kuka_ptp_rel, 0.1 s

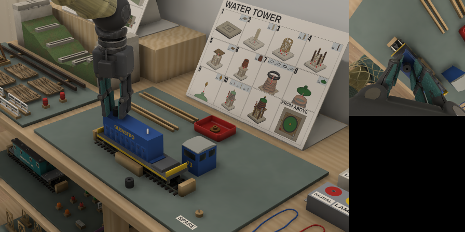R joints 150 -12 36 93 -9 -56 169, 664 187 125, 0 0 -100, 80 -60 0, 28. Torso joints 441. Camera 393 -1005 734, 29 84 -46, 94 -33 -1

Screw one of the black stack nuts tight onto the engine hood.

PTP_REL {A1 -0.18, A2 0.47, A3 0.29, A4 0.19, A5 -0.60, A6 0.07, A7 -1.53}
